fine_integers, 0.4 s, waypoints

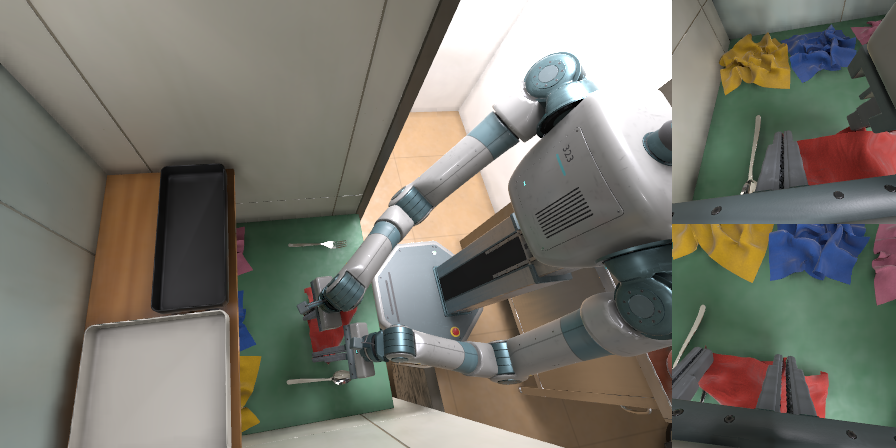R 645 119 861, 30 2 -95, 8 -100 0, 7. L 628 237 860, 70 0 -71, 0 -100 0, 2. Base. Camera 697 257 1850, -16 -38 -91, -98 13 12
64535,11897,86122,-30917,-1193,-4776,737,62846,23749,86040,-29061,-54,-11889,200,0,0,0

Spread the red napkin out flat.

64528,11859,86718,-30919,-1187,-4792,547,62824,23767,86559,-28996,-29,-11959,329,-1,0,0
